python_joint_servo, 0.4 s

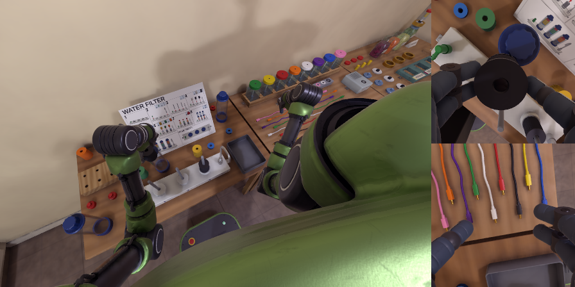R joints 49 11 119 17 -93 138, 401 -582 194, -5 -24 -97, -100 9 3, 61, tips 0 -39 145, 12 38 146, -12 38 146. L joints -24 12 136 8 -107 150, 471 70 275, 20 17 -97, 61 -80 -2, 41, tips 0 28 145, 12 -30 146, -12 -30 146. Torso joints 661. Base. Camera 93 -32 830, 45 -23 -87, -45 -89 0
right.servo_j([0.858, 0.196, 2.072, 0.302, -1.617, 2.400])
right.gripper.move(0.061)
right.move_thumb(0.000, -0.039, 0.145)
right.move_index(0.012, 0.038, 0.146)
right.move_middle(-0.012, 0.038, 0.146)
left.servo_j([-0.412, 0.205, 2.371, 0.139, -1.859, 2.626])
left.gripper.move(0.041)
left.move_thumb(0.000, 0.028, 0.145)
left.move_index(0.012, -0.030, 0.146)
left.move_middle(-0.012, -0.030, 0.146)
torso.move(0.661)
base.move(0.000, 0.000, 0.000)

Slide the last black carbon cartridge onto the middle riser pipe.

right.move_thumb(0.000, -0.040, 0.145)
right.move_index(0.012, 0.039, 0.146)
right.move_middle(-0.012, 0.039, 0.146)
left.servo_j([-0.695, 0.123, 2.468, -0.023, -1.848, 2.787])
left.gripper.move(0.026)
left.move_thumb(0.000, 0.015, 0.141)
left.move_index(0.012, -0.017, 0.144)
left.move_middle(-0.012, -0.018, 0.144)
